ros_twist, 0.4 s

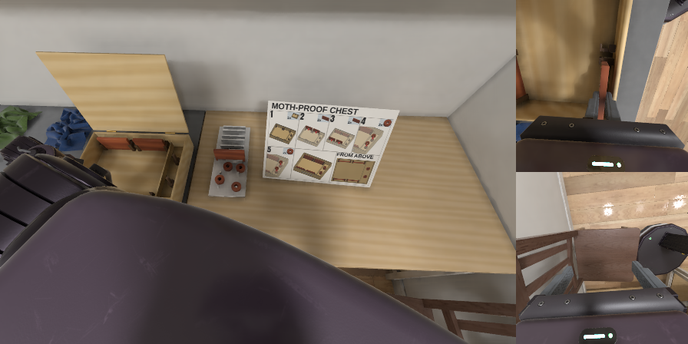R 30 -608 913, 0 0 -100, -42 91 0, 110. L 112 703 903, 0 0 -100, -91 -42 0, 11. Base. Head 27 61. Camera 110 31 1568, 43 22 -87, 46 -89 0

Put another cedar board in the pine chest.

right_twist: {linear: {x: 0.000, y: 0.000, z: 0.000}, angular: {x: 0.00, y: 0.00, z: 0.00}}
right_gripper: {position: 0.110}
left_twist: {linear: {x: 0.001, y: 0.001, z: -0.038}, angular: {x: 0.00, y: 0.00, z: 0.00}}
left_gripper: {position: 0.000}
cmd_vel: {linear: {x: 0.000, y: 0.000}, angular: {z: 0.000}}
head: {pan: 0.00, tilt: 0.00}
